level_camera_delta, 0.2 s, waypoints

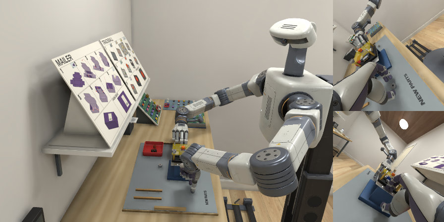R 94 647 1181, -5 81 -59, -5 -59 -80, 36, tips 15 21 125, 23 72 125, 6 72 125, -10 40 66, -21 39 60. L 123 681 940, 0 100 0, -3 0 -100, 30, tips 15 -24 125, 24 -70 126, 6 -69 125, -10 -40 66, -22 -39 59. Base. Camera 1579, 1 36 93, 100 -2 0

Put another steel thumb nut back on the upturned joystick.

R500511502502500499485t499500500i500500500m500486497r500500500l500500500 L499513501500500500500t500500500i500500500m500500500r500500500l500500500 B500499500
